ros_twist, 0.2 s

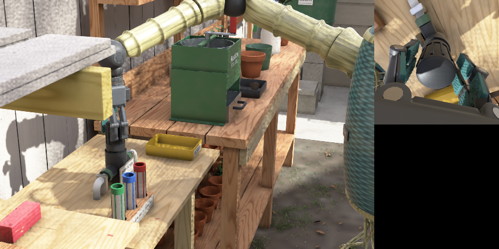R 845 -154 162, 0 -1 -100, 54 -84 0, 68. Camera 505 1356 731, 8 -94 -34, -100 -8 1

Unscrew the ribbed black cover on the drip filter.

twist: {linear: {x: 0.000, y: 0.002, z: 0.001}, angular: {x: 0.00, y: 0.00, z: 0.00}}
gripper: {position: 0.068}
